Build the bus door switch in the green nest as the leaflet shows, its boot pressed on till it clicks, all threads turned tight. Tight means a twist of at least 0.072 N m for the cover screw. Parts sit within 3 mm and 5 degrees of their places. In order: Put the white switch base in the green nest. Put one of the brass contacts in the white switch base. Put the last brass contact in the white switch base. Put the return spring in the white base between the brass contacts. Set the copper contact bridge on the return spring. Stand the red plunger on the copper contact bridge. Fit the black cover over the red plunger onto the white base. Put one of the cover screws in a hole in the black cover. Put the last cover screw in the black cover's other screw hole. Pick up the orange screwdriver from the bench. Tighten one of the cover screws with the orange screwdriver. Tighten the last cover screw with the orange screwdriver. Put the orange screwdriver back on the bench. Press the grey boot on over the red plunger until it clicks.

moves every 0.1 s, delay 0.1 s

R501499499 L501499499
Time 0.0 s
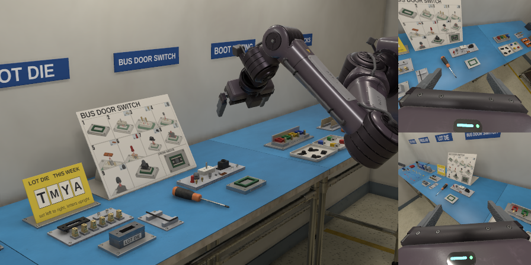C515 R628570676410544496499507600110e753570653 L529570568487564576594484530110e589567481

R501497499 L501497499
R501491499e500492500 L501491499e500492500
R501483499e500483500 L501483499e500483500
R501476499e499479501 L501477499e499478500
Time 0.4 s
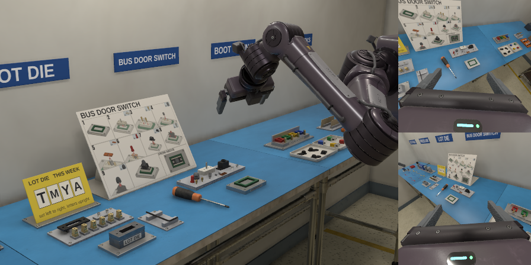C515 R628566676410544496500507600110e753567653 L529566568487564576594484530110e588563481

R501474499e498479502 L501474499e497477500
R501476500e499479501 L501475499e498478500
R501479500e500479500 L501478500e500479500
R502479499e500479500 L501479500e500479500
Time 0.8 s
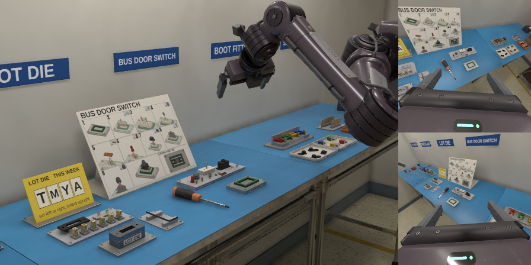C515 R628556677410544496499507600110e753557654 L529555568487564576594484530110e588553481

R502479499e500479500 L502479499e500480500
R501481499e501480499 L502481499e501481500
R501487499e501482498 L501487499e503483500
L501494499
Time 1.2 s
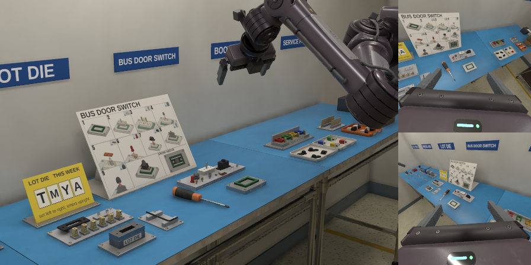C515 R628548677410544496500507600110e753548653 L529548568487564576594484530110e588545481

hold
R501499499
hold
hold
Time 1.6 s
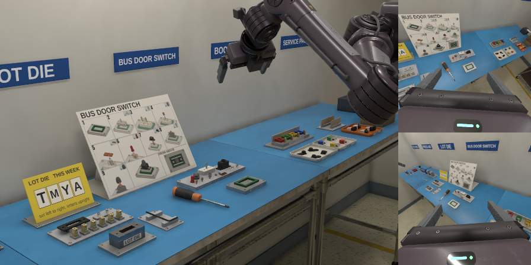C515 R628548677410544496500507600110e753548653 L529548568487564576594484530110e589544481

B500501501
B503504508
B509510520
B514516533
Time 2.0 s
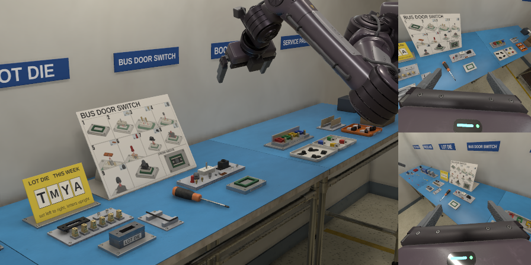C515 R624547676410543494497507600110e748548656 L528547565485564575593485532110e588544480

L495502500 B519523545
B523528555
B526533563
B528536569
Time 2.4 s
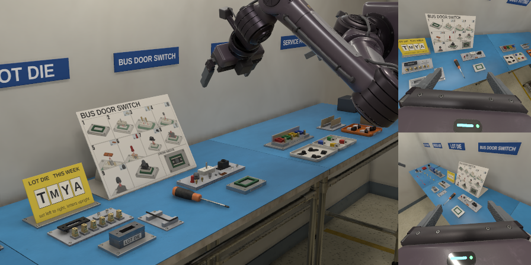C515 R589548671412544479481507598110e717548672 L513548547473564572587484547110e588544472

B529538573
B529538574
B528538573
B527536569
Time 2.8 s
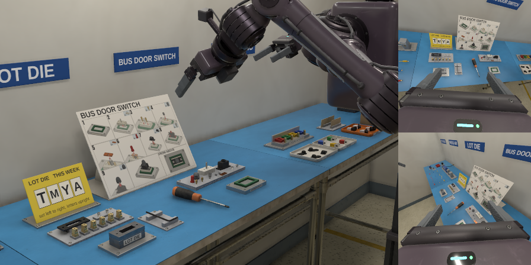C515 R546548655419544460459507591110e670548684 L499548516458564564574484565110e589545460

B525532563
B522527555
B518522544
B514516532
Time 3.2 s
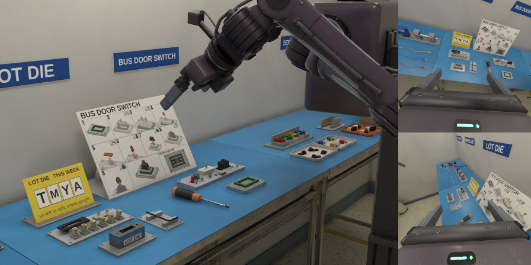C515 R515548636427544447444507583110e633548686 L493548491447564556562484577110e592545452

B509510520
hold
hold
R504500502500500500460 B500500500
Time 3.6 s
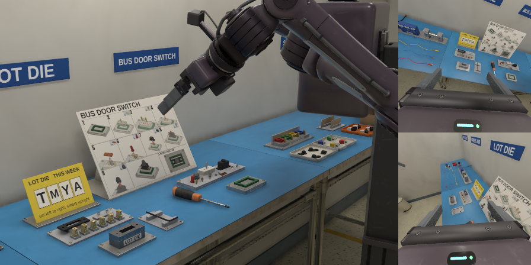C515 R510548632429544445442507581110e626548686 L493548487445564554559484579110e592545451

R502503501500500500460
R498506501500499500460
R497512503501499499500
R498518505502499499500
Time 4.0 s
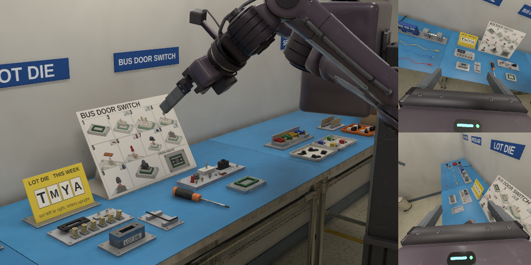C515 R509551633430545444441507580102e625548686 L492548487445564554559484579110e592544450

R500526508502498499460
R501532511502497498460
R500538513503497498467
R498544514504497498500
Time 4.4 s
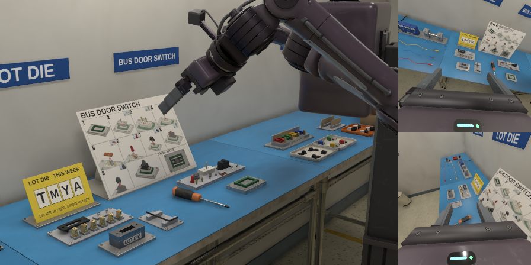C515 R508565637433548443438506578044e626550685 L493547486445564554559484579110e592544450

R498548515504497497500
R497549515504496497500
R497549515504496498500
R498548515504497498500
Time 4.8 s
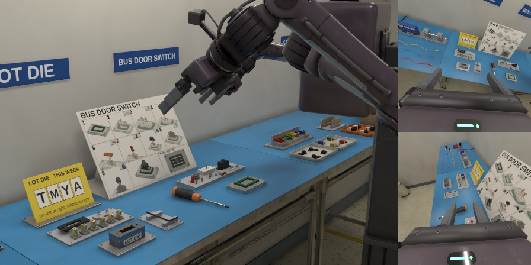C515 R507586644439554442433504574040e624554684 L492548486445564554559484579110e592544450

R499548516504497497500
R499549516505497497500
R498549515505497498500
R497548514504497498500
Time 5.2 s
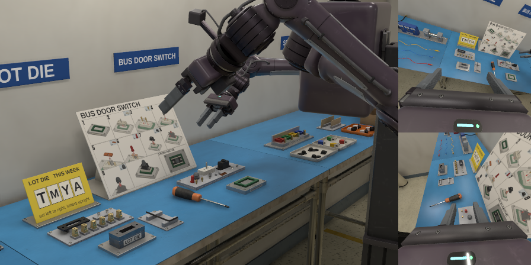C515 R506608651444560443430502571040e619559682 L493548487445564554559484579110e592544450

R497544513504497498500
R499541512503497498500
R499535510503498499500
R500530508503499499500
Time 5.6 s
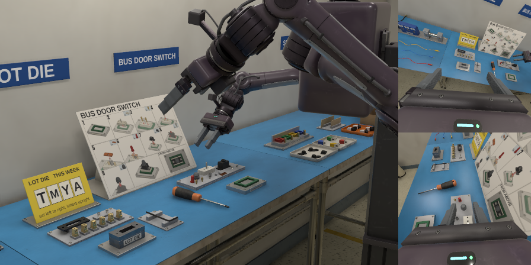C515 R504627656448564443427501568040e611562680 L492548487445564554559484579110e592545450

R500524505502499499500
R501518503
R500511501
R501506501
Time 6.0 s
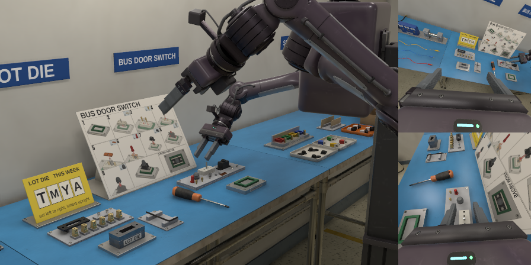C515 R504636658449565444426500567040e607564678 L493548486445564554559484579110e592545450

R501503500
R501502500
hold
hold
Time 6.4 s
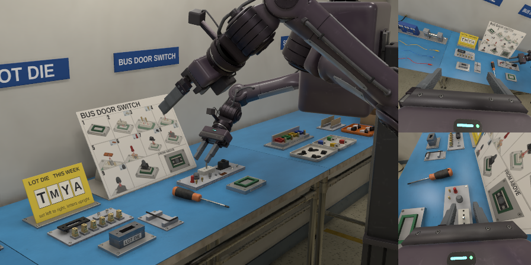C515 R504637658449565444426500567040e607565678 L493548486445564554559484579110e592545450

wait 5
R502499499
hold
R502499500
hold
hold
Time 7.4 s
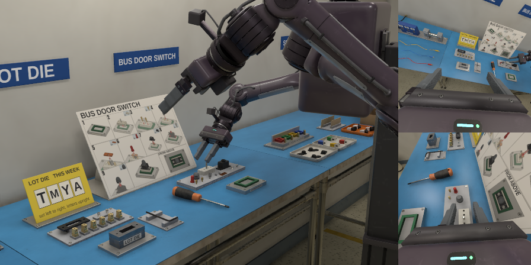C515 R504637658449565444426500567040e607564678 L493548486445564554559484579110e592545450

R502498500
R503499501
R507504503
R510509505
R510511506501500500500
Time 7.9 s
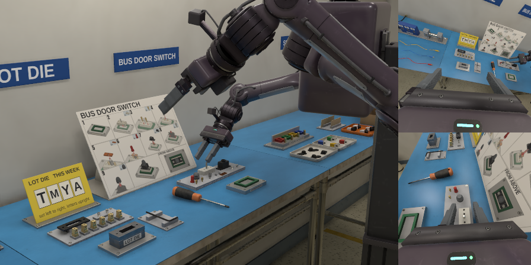C515 R506638659449565444426500567040e609564678 L493548486445564554559484579110e592545450

R508510505
R505507502
R502505500
R500503500
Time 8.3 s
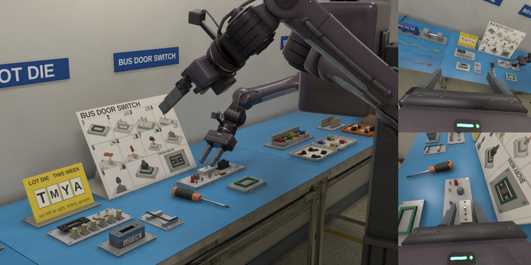C515 R508642660449566444426500567040e609565678 L493548487445564554559484579110e592544450

R500501500
R501500500
hold
hold
hold
